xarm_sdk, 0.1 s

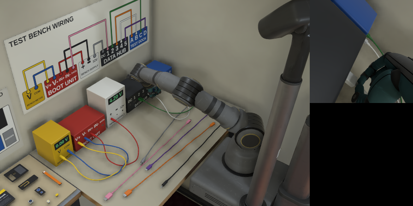R 559 -106 32, 1 -1 -100, -13 -99 0, 0, tips 13 33 91, 16 44 92, 6 38 52. Base. Camera -228 942 995, 48 -64 -61, -79 -61 2
arm.set_servo_cartesian([558.7, -105.5, 32.0, 179.8, -0.9, -7.3])
arm.set_gripper_position(0)
arm.move_thumb(13.3, 33.1, 90.9)
arm.move_index(15.8, 44.1, 92.0)
arm.move_middle(5.8, 38.2, 52.2)
base.move(0.0, 0.0, 0.0)

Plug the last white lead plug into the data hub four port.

arm.set_servo_cartesian([564.5, -105.4, 34.4, 179.8, -1.0, -7.3])
arm.set_gripper_position(5)
arm.move_thumb(16.4, 45.6, 82.4)
arm.move_index(18.9, 31.6, 83.4)
arm.move_middle(5.8, 38.2, 51.6)
base.move(0.0, -0.2, 0.0)
